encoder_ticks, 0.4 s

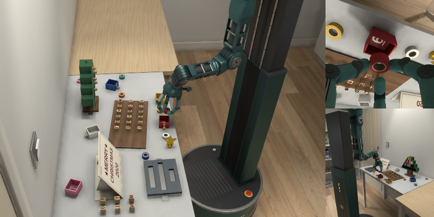R joints -7 -5 101 -34 -101 -55, 389 -30 98, 32 1 -95, 45 88 16, 28, tips 0 -26 152, 21 12 152, -15 9 149. Torso joints 823. Base. Camera 1008 1151 1228, -35 -68 -64, -90 43 4
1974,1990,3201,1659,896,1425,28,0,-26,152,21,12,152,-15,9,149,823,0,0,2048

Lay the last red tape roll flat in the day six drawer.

1960,2005,3124,1649,945,1468,14,0,-20,150,14,9,149,-16,9,150,823,0,0,2048
